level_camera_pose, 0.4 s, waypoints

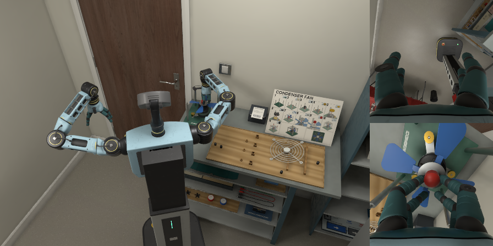R 101 1308 1611, 0 100 -1, -8 1 100, 24, tips 19 -19 132, 19 21 132, -19 14 130, -19 -15 131. L -536 1143 1257, 0 100 0, 98 0 18, 112, tips 19 66 131, 19 -66 131, -19 -66 131, -19 66 131. Base. Camera 1457, -2 69 73, 100 4 0
R525827653500600499492501600024t500500500i500500500m500500500r500500500 L366786564500600500598500518112t500500500i500500500m500500500r500500500 B500500500

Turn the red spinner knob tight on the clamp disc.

R525827652500600499522501597007t500522489i500466483m500475487r500526486
